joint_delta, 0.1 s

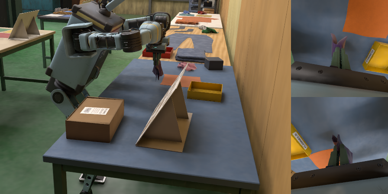R joints 124 31 -88 111 100 -84 -5, 440 -65 170, 1 17 -99, -100 7 0, 5. L joints 125 19 -86 102 100 -95 -10, 442 29 188, -1 0 -100, 100 -8 -1, 2. Torso joints 417. Base. Camera 701 -1993 662, -15 93 -34, 98 17 3

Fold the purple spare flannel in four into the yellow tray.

R501498500501500499503502 L500503500504500499501502 B532475500
